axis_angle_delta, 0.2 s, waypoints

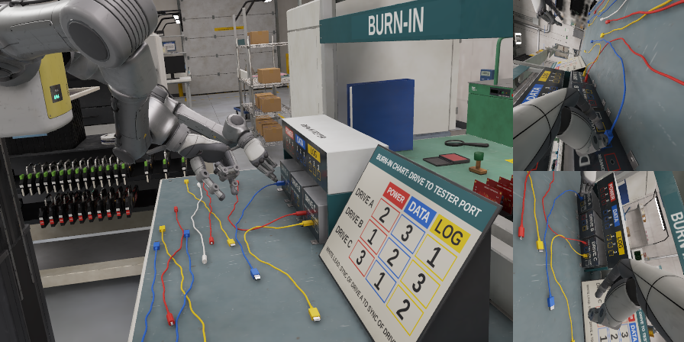R 512 -249 208, 34 -45 -82, 80 60 0, 11, tips 15 31 134, 16 70 135, 7 47 80, -11 43 71. L 710 273 66, 61 -2 -79, 1 100 -2, 4, tips 16 -36 134, 18 -64 135, 7 -49 67, -11 -47 60. Base. Camera 458 -1195 523, 12 95 -28, 99 -15 -7

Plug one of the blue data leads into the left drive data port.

right position: 0.0 0.0 0.0; rotation: -0.21 0.21 0.96 0.7; thumb: 0.0 0.0 0.0; index: 0.0 0.0 0.0; middle: -0.1 0.0 0.0; ring: 0.0 0.0 0.0
left position: -2.4 0.0 2.4; rotation: -0.59 0.50 -0.63 0.2; gripper: 1.0; thumb: -0.1 0.5 0.0; index: -0.1 -0.5 0.0; middle: 0.0 0.1 0.4; ring: 0.0 0.2 0.4
base: 0.0 0.0 0.0
